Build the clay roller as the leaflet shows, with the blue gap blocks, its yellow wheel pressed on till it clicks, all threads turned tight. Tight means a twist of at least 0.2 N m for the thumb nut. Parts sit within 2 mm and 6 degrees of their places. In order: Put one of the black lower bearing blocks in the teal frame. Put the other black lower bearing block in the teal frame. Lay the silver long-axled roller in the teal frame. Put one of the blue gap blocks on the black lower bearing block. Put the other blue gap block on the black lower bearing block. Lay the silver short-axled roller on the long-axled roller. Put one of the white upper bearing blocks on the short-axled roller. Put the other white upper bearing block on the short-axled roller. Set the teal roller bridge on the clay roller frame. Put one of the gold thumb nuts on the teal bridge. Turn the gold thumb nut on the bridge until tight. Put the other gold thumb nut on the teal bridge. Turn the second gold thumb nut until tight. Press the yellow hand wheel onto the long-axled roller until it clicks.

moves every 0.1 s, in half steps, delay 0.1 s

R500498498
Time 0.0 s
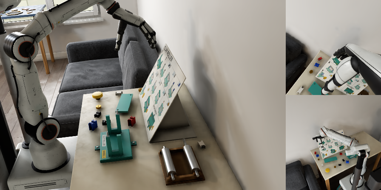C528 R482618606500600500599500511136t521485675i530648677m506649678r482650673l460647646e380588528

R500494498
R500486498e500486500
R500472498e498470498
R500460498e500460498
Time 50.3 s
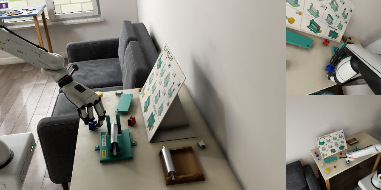C528 R433678535502600499588498453039t521536677i534596678m509596678r486557594l470556584e340553489

hold
hold
Rt501506500i500494500m500494500
Rt501512500i500488500m500488500
Rt500512500i500487500m500487500
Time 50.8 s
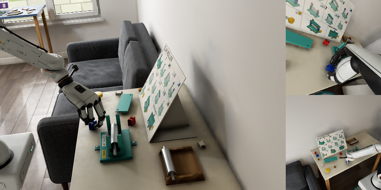C528 R433678535502600499588497453032t521540677i534592678m509593678r486557594l470556584e340553489

Rt500501499i500498499m500499499
Rt500505498i499497498m499497498r500500498l500500499
Rt501512496i499495498m499495497r500500496l500500496
Rt501515497i499493499m500492498r500500496l501500496
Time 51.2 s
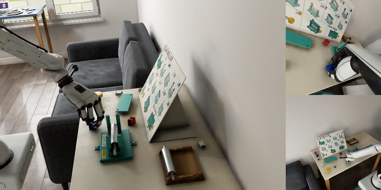C528 R433678535502600499588497453016t521547676i533585677m509585677r486557593l470556584e340553489

Rm500494498r500500496l501501496
Ri499493498r500500496l501501496
Rt501512496r500500496
Rr499501496l500501497
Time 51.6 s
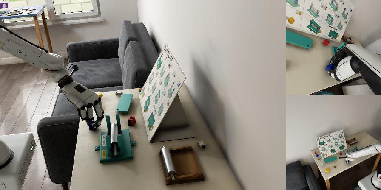C528 R433678535502600499588497453014t522549676i533584678m509585677r486557587l470557578e340553489

Rr499501496l500501497
hold
R500488498r500501497l500501497
R500468500
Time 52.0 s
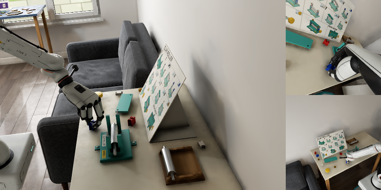C528 R433678535502600499588497453014t522549676i533584678m509584677r486558583l470558575e340553489

R501450494500504500500r500502498l500501498
R503442481500510500500
R508442464500518500500r499502499
R515446447498528500500
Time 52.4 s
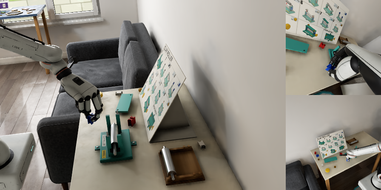C528 R434667533503600499586497449014t522549676i533584678m509584677r486559580l469559572e335553485

R521454435498536502500
R530456432498536502500
R538456430498536500500
R544456431498536498500
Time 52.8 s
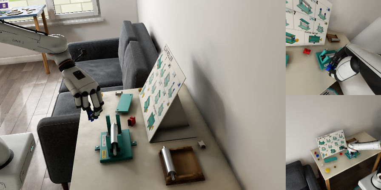C528 R439656519502600499570498429014t522549676i533584678m509584677r485560580l469559572e333553484

R548458430498536498500
R550462428498538500500
R548468428496538501500
R546476427496536499500
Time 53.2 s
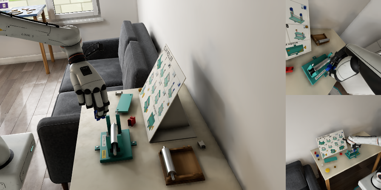C528 R449647504501600499548499412014t522549676i533584678m509584677r485560580l469559572e338553488

R544486427496536499500
R544490427498536500500
R541498434498534500500
R534510441498530498500
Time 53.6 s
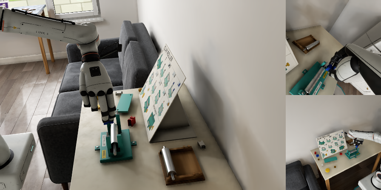C528 R459644488500600499523499403014t522549676i533584678m509584677r485560580l469559572e349554492

R523522459496520499500
R511528480
R501524496
R496514501
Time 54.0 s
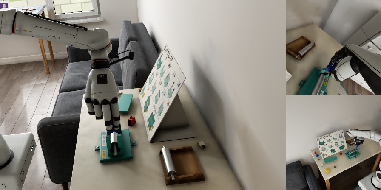C528 R463649481500600497511497401014t522549676i533584678m509584677r485560580l469559572e358555493

R496506501
hold
hold
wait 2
R496502499500502498500
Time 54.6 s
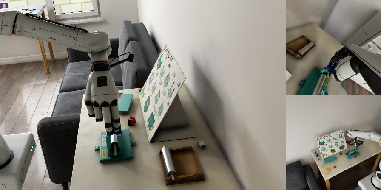C528 R463651481500600497511497401014t522549676i533584678m509584677r485560580l469559572e359555493

R494504499500504498500
R494506501499504496500
R494506501
R496508499
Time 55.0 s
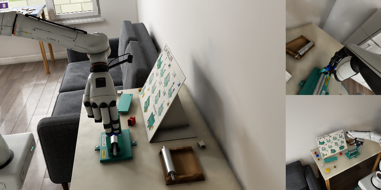C528 R462652482502600496509496400014t522549676i533584678m509584677r485560580l469559572e358555493

R498508498
R498510498
hold
hold
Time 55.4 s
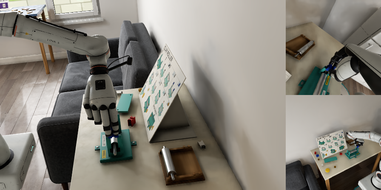C528 R462654482502600496509496400014t521549676i533584678m509584677r485560580l469559572e358555493

hold
hold
R500518500
R500534500
R498542498
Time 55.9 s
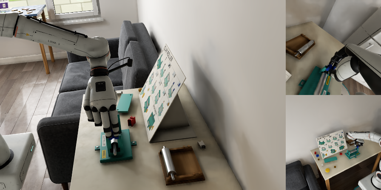C528 R462657482502600496509496400014t521549676i533584678m509584677r485560580l469559572e359555494

R498536498
R498530498
R498520498
R498508498
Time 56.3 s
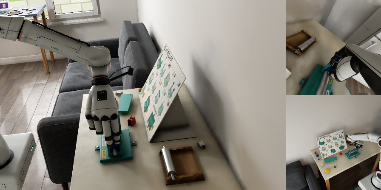C528 R462664482502600496509496400014t521549676i533584678m509584677r485560580l469559572e362556494

hold
hold
Rt500506498i499496499m500497499
Rt500501500i500499500m500499500
R500500500t500499500i500501500m500501500
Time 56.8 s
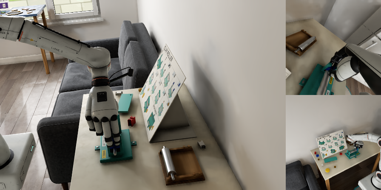C528 R462665482502600496509496400014t521548676i533584678m509584677r485560580l469559572e363556494

Rt500498500i500502500m500502500
Rt500498500i500502500m500502500
Rt500497500i500503500m500503500
Rt500493501i500506500m500505500r500499502l501498504
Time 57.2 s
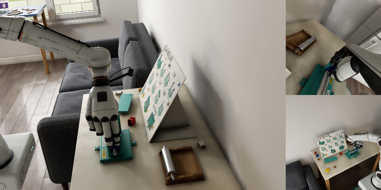C528 R462665482502600496508496400018t521547676i533586678m509587678r485560580l469559572e363556495

Rt500492501r500497509l500498504
Rt500491501m500503500l501497508
Rr500499504
Rt500494501r500500503l500500504
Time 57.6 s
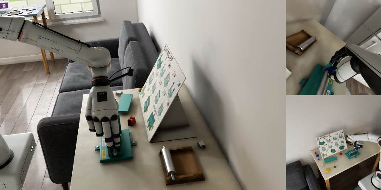C528 R462665482502600496509496400029t521541676i533592678m509592678r486557588l469557578e363556494

Rr500500503l501500503
R498486498
R498460498r500500503l501500502
R499434504t500502500l500500502
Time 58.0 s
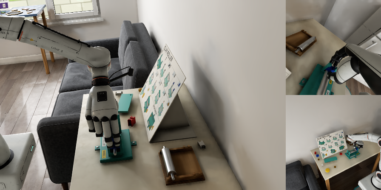C528 R462664482502600496509496400034t521536677i533592678m509592678r486557591l470556583e362556494

R497420517500496502500t500504500r500500502
R497424541500488502500
R497440572499478504500
R499462594497472507500
